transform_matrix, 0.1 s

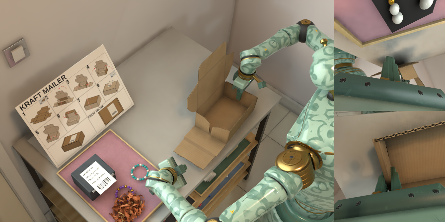R 453 -114 42, 0 12 -99, 0 99 12, 9. L 453 308 35, 0 -75 -66, 84 -36 41, 0. Base. Camera 52 969 1463, 34 -48 -81, -81 -59 0
right matrix: -1.000 -0.003 -0.001 0.453 -0.003 0.992 0.124 -0.114 0.001 0.124 -0.992 0.042; gripper: 0.009
left matrix: 0.547 0.837 0.003 0.453 0.554 -0.359 -0.752 0.308 -0.628 0.413 -0.660 0.035; gripper: 0.000
base: 0.000 0.000 0.000

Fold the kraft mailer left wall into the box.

right matrix: -1.000 -0.007 -0.001 0.453 -0.007 0.992 0.128 -0.113 0.000 0.128 -0.992 0.041; gripper: 0.004
left matrix: 0.653 0.757 -0.001 0.453 0.510 -0.441 -0.739 0.293 -0.560 0.481 -0.674 0.022
